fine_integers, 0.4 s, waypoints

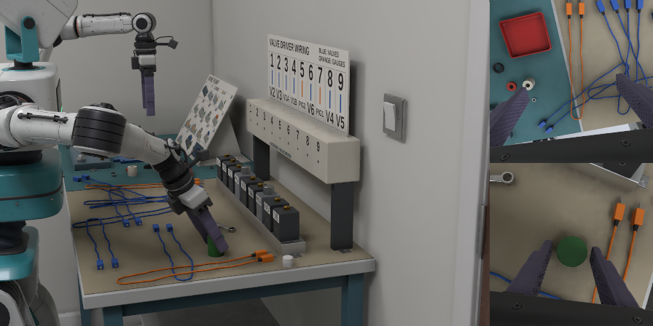R 482 -206 31, 45 15 -88, 32 -95 0, 56. L 392 437 247, 0 0 -100, 0 -100 0, 128. Base. Camera 220 -1800 626, 20 95 -24, 98 -21 -2
48190,-20640,3146,-29294,-4809,-7401,5596,39206,43689,24689,31414,16,9,12800,0,0,0

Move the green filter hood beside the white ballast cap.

48180,-20637,3156,-29295,-4813,-7394,3397,39202,43688,24686,31416,15,7,12800,4,1,0
